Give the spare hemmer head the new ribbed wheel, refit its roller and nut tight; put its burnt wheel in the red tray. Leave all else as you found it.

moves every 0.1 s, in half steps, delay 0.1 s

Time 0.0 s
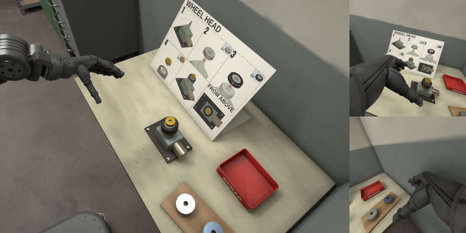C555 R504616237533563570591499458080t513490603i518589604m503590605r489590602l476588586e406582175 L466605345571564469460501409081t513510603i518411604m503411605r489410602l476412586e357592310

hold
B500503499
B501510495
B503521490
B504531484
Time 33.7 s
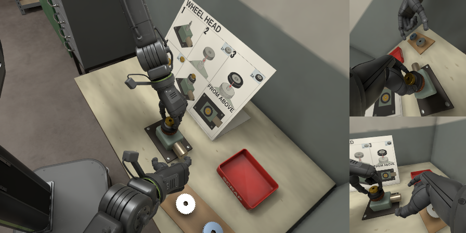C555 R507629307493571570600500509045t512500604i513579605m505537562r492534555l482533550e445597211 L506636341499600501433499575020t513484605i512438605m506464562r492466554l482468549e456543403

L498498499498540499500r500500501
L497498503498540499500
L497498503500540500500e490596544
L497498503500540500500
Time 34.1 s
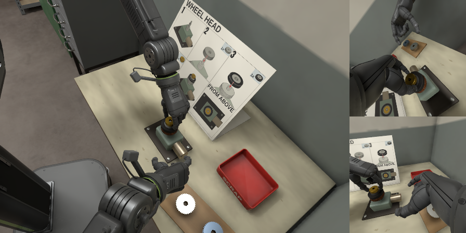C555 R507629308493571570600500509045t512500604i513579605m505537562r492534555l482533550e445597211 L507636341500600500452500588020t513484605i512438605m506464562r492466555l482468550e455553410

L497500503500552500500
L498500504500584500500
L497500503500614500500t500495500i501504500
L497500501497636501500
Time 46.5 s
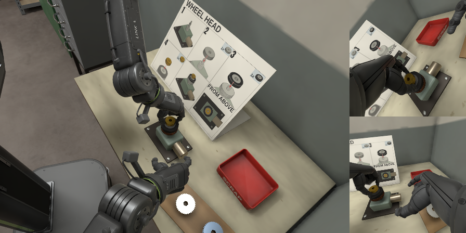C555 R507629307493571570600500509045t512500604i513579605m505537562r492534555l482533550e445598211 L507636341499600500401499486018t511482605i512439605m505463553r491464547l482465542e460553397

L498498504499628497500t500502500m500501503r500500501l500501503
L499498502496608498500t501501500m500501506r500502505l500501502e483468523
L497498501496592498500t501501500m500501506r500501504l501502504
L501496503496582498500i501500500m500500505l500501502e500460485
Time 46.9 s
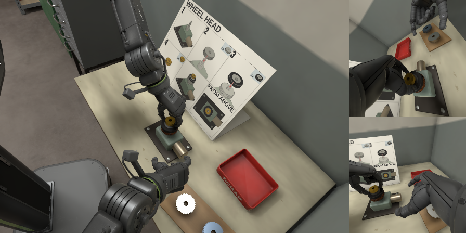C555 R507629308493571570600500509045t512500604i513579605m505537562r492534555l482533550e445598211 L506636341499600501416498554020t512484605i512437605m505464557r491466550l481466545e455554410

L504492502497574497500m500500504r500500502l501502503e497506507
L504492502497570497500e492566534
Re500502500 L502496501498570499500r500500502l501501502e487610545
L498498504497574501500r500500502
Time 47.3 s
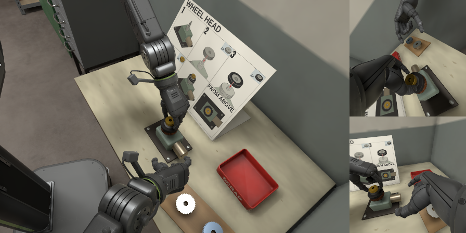C555 R507629307493571570600500509045t512500604i513579605m505537562r492534555l482533550e445598211 L507635341500600501445499584021t512484605i513437605m505464562r491466553l482468548e455553410

L498500504499596502500
L497500503498618499500t501497500i500502500r500500502l500499501
L496500500498638499500t501495500i500505500l500499501
L494498498496638500500t500495500e540542397
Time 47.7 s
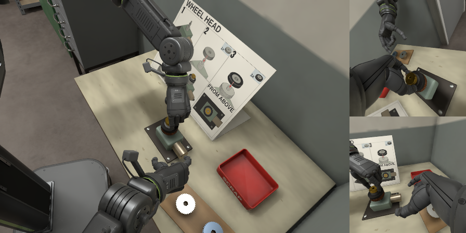C555 R507629308494571570600500509045t512500604i513579605m505537562r492534555l482533550e445598211 L507635341500600502496498600019t513483605i513439605m505464562r491466555l482467549e454571412

L494496498496598500500t500499500i500501500
L496496498497540501500t500494499i501506499m500500499r500500499
L497498501500468500500t501487497i502512497m500500498r500500497l500500498e492486525
L497498503503410499500t501481495i502516495m500500497l501500498
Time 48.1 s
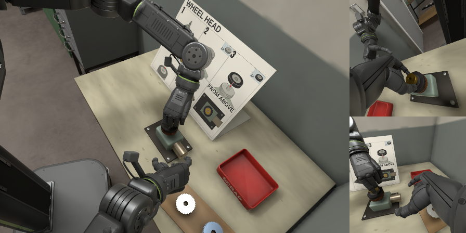C555 R507629307493571570600500509045t512500604i513579605m505537562r492534555l482533550e445598211 L507635341499600499543501590016t513482605i513443605m506464562r491466555l482467550e459576400

L497498503503374499500m500500497l501500498
L497498501501360498500t502481495i501516495m500500497r500500498l501500498e473418569
L498496499496376498500t503482495m500500497r500500498
L496496498494398498500r500500498l500500498
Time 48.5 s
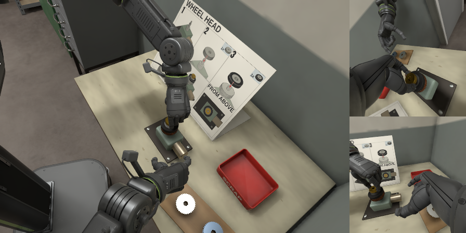C555 R507629308493571570600500509045t512500604i513579605m505537562r492534555l482533550e445598211 L507636341500600503478497598014t512480604i513443605m506464558r491466552l483467547e455570412

L496496500494418498500m500500497r500500498l500500498
L494498499497424501500e507412464
L492500499499416502500m500500498r500499498l500499498e501486494
L494498499499402502500e498546514
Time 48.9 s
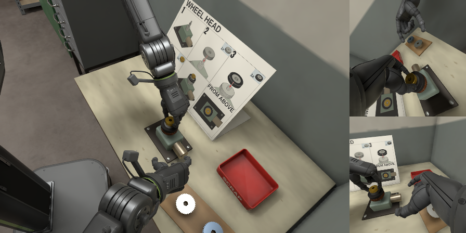C555 R507629307493571570600500509045t512500604i513579605m505537562r492534555l482533550e445598211 L507635341499600501435499576014t512480604i512443605m506464554r492466550l482467545e455552410

L497496501499384497500
L501494503500368496500t507483495m500499499r500499498l500499499e518562479
L500496500501356494500e531540442
L499496497500352496500e542508403
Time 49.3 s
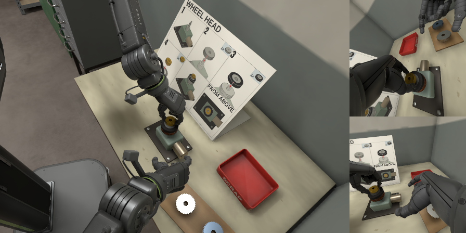C555 R507629308493571570600500509045t512500604i513579605m505537562r492534555l482533550e445598211 L507635341498600500402498522014t512479604i512442605m506463553r492465548l482465543e455559411

L497498497502350496500e543470368
L498496499503350499500e537448348
L498496499503372499500t502491498i501510498e524450362
L498494499504422500500t500499500i500501500
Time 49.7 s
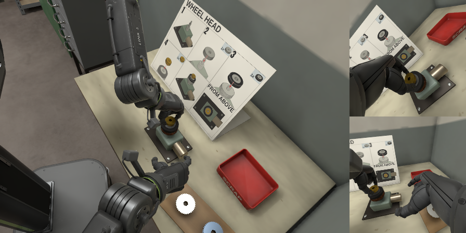C555 R507629308493571570600500509045t512500604i513579605m505537562r492534555l482533550e445598211 L507636341499600498418498443014t512479604i512442605m506463553r492464547l482465543e462557393

L498496499503488499500t501501500i500499500e502492479
L497498501502558501500t501501500i500499500
L495498502500606500500t501502500i500499500
L495498502500634500500t500503500i500498500e474510613
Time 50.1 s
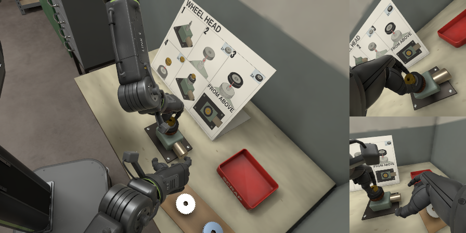C555 R507629307493571570600500509045t512500604i513579605m505537562r492534555l482533550e445598211 L507635341500600500420499440017t512481604i512440605m506463553r492464547l482465543e463553386

L493498501500646500500i500499500e464542635
L495498502500648500500t500502500m500500501r500500501l500500501
L498498506499640497500m500501505r500500503l500500502
L498498504499620497500t501501500i501499500m500500505r500501503l500501502
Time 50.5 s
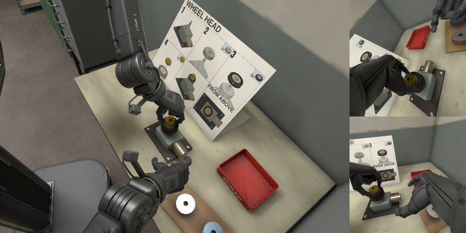C555 R507629307493571570600500509045t512500604i513579605m505537562r492534555l482533550e445598211 L507635341498600501401498515020t512484604i512439605m506463554r492464548l482465543e458556404

L497498501496602498500m500500505r500502505l501502505e486456512
L497496501498590499500m500500505r500501504l500501503e497450488
L501494503496580498500r500500504l500500503e496480498
L504494502497574497500r500500502e494542524
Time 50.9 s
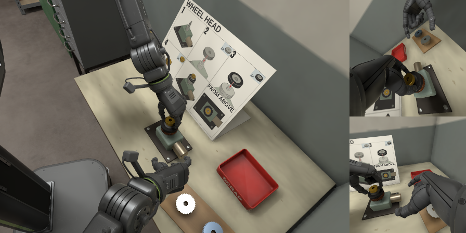C555 R507629307493571570600500509045t512500604i513579605m505537562r492534555l482533550e445598211 L506636341498600502426498568021t513484604i513438605m506463561r492466553l482467548e455551409

L504496502496572498500e491598542
L499498502498572499500r500500501l500500501
L498498504498588499500
L497500503498610499500l501501501
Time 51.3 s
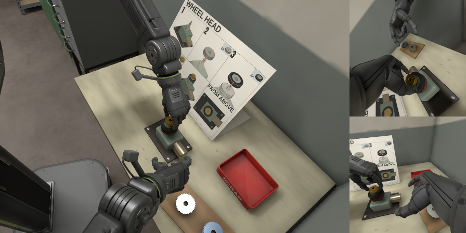C555 R507629308493571570600500509045t512500604i513579605m505537562r492534555l482533550e445598211 L507635341500600501459499591021t513484604i513438605m506463562r492466555l482467549e454560413

L497498501497632501500t500495500i500505500
L496498500497644501500
L494496498496616500500i500505500e538526407
L494498498497566501500t500499500i500502500
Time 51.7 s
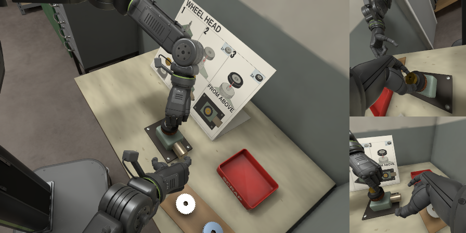C555 R507629307493571570600500509045t512500604i513579605m505537562r492534555l482533550e445597211 L507635341500600501528499596016t513481604i513440605m506463562r492466555l482467550e457575407

L496498500500496500500t500493498i501508498m500500499r500500499l500500499
L497498501503430499500t501485496i502514496m500500497r500500497l500500498e481480555
L498498504503384499500t501482495i502516495
L498498504501362498500m500500497l501500498e469432578
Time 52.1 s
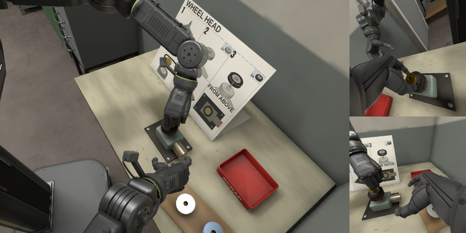C555 R507629307493571570600500509045t512500604i513579605m505537562r492534555l482533550e445598211 L507635341500600501525499597015t513481604i513443605m506463560r492466554l482467548e458575403

L497496501496368498500t502482496i502516495m500500497r500500498l501499498
L496496500494390498500t502483496r500500498
L496496500494410498500m500500497r500500498l500500498
L496496500496422498500e508398462
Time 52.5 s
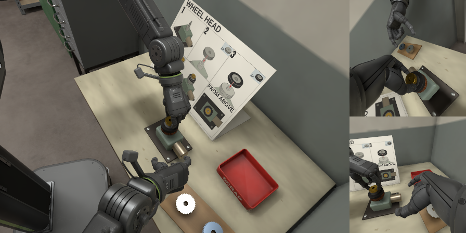C555 R507629307493571570600500509045t512500604i513579605m505537562r492534555l482533550e445598211 L507635341500600502456499590014t512480604i513444605m506463557r492466551l483467546e454562413

L492498499499418502500t503482495m500500498r500500498l500500498e503456484
L492498499499404502500e500530511
L496498500498388499500m500499498r500500498e504566511
L499496502498372495500t507484496r500499498l500499499
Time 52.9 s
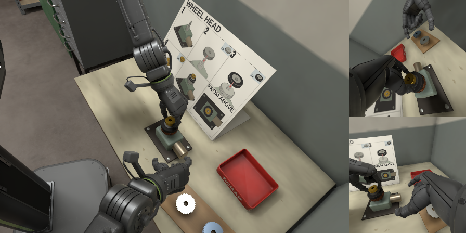C555 R507629307493571570600500509045t512500604i513579605m505537562r492534555l482533550e445598211 L506636341497600502420497560013t509479604i513442605m506463554r492466549l482467544e455553410

L500496500498360495500e527546453
L498496499500352496500e537518418
L499496497501350498500e544478377
L498496499503350499500e540456356
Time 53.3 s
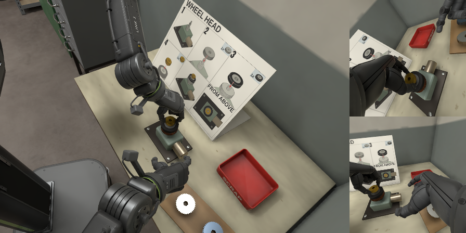C555 R507629308493571570600500509045t512500604i513579605m505537562r492534555l482533550e445598211 L507635341499600499401499487014t512479604i513442605m506462553r492465548l482466543e458561406

L496496498504360500500r499499499l500499499e530448350
L496496498505400498500e515460389
L496496498503444497500
hold
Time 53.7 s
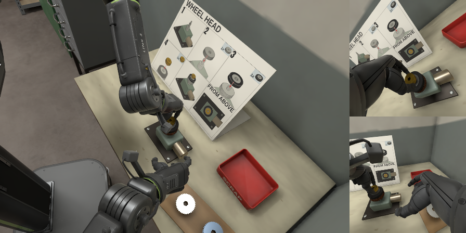C555 R507629307493571570600500509045t512500604i513579605m505537562r492534555l482533550e445598211 L507635341500600500432500426014t512479604i513442605m506462553r491464547l482465542e463554385

hold
hold
L498496499501500503500t505485496r500499500
L498496499501506503500t503493498i501508498
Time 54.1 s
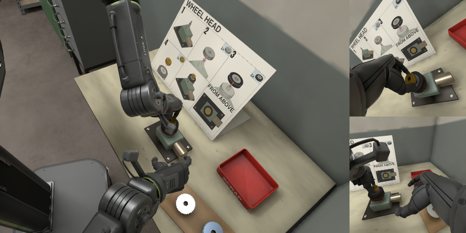C555 R507629308493571570600500509045t512500604i513579605m505537562r492534555l482533550e445598211 L507635341501600500437501423014t512479604i513442605m506462553r491464547l482465542e463553382

L496498498499518502500t500501500i500499500r500501500e499506517
L496498498499556502500r500501500
L497498501499596502500t500501500i500499500
L496498500499628502500t500502500i500499500e478504608
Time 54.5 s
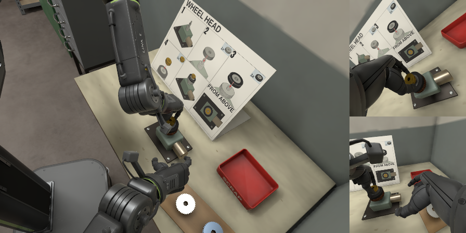C555 R507629307493571570600500509045t512500604i513579605m505537562r492534555l482533550e445598211 L507635341500600500424500435017t512481604i513440605m506462553r491465547l482465542e463553384

L493498501499642502500t500503500i500498500e468534632
L494498504500648500500e460544633
L496498505499646497500m500501503r500500502l500502502
L498498506499630497500m500501506r500501503l500502505e471492562
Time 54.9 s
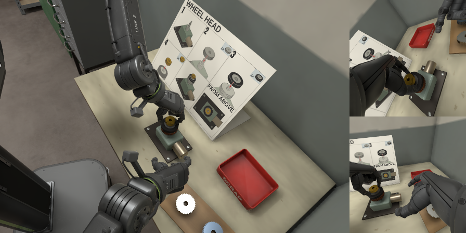C555 R507629308493571570600500509045t512500604i513579605m505537562r492534555l482533550e445598211 L507635341498600501400498507020t512483604i513438605m506462553r491465547l482465542e459555402

L497498503496610498500m500501506r500501506l500501503
L497498501497596501500i500499500m500500505
L501496503496584498500t501500500m500500504r500500504l500500503
L506494501497574497500e497508507
